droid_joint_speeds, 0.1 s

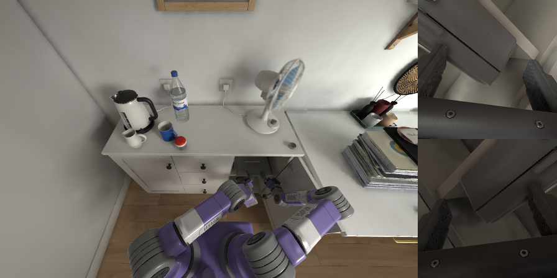R joints 60 68 8 100 -48 -46 13, 467 -415 495, 85 0 -53, 28 85 45, 94. L joints -51 106 -4 68 68 -54 3, 466 -229 496, 85 0 -53, -28 85 -45, 94. Torso joints 28. Camera 45 1 1460, 62 1 -78, 1 -100 0

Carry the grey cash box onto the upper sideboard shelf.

[-0.14, 0.07, 0.06, -0.26, 0.07, 0.19, 0.08, 0.00, 0.16, 0.07, -0.05, -0.33, 0.02, 0.16, -0.26, 0.00, 0.000]
